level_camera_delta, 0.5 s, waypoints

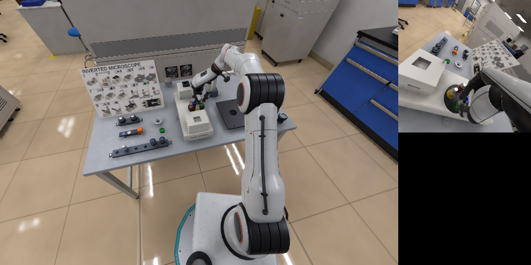R 11 595 688, 0 100 0, -100 0 1, 6, tips 13 46 177, 28 83 178, 10 64 99, -14 59 88, -31 57 79. Base. Camera 1435, 0 80 60, 100 0 0

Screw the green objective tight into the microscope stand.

R500499500500499501507t508494499i494506499m500500500r500500499l500500500
